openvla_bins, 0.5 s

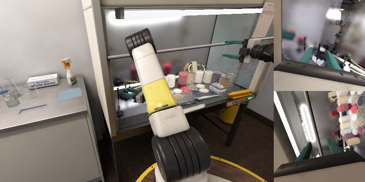R 497 -233 785, -35 -35 87, 6 92 39, 58. L -72 7 928, -83 -16 53, 54 -45 71, 50. Camera 671, -2 -88 -48

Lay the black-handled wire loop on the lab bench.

131 134 120 128 128 128 142 122 135 138 140 126 127 117
